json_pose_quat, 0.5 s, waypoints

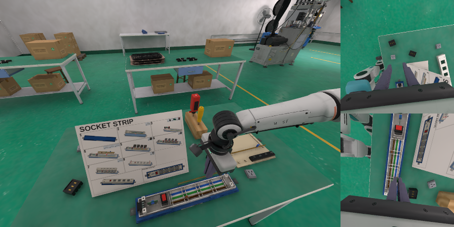R 356 -224 904, 1 -1 -100, 100 1 1, 5. L 349 340 1107, 0 0 -100, 100 1 0, 40. Base. Camera 154 -21 1388, 77 -19 -61, -24 -97 0
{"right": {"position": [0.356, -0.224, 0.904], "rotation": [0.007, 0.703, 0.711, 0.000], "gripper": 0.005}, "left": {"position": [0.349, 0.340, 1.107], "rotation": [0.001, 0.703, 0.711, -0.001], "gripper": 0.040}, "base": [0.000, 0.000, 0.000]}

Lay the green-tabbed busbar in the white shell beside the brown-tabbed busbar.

{"right": {"position": [0.334, -0.189, 0.864], "rotation": [0.003, 0.704, 0.710, 0.001], "gripper": 0.000}}
